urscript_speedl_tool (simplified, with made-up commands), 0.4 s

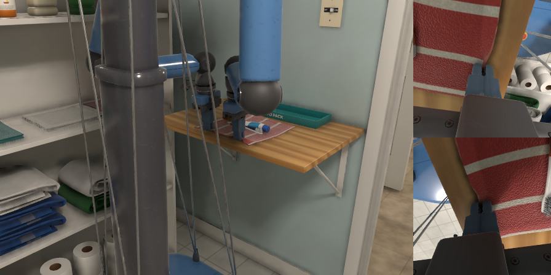R 109 429 1172, 7 100 7, 70 -9 71, 4. L 10 429 1262, 7 100 7, -70 10 -71, 3. Base. Camera 447, 0 35 94, 100 -1 0

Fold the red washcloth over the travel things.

right: speedl(in_tool([-0.002, 0.078, -0.093, 0.20, 0.01, 0.00]), a=5)
right: rq_move(254)
left: speedl(in_tool([-0.001, -0.085, -0.095, -0.20, 0.00, 0.00]), a=5)
left: rq_move(254)
set_base([0.000, 0.000, 0.000])
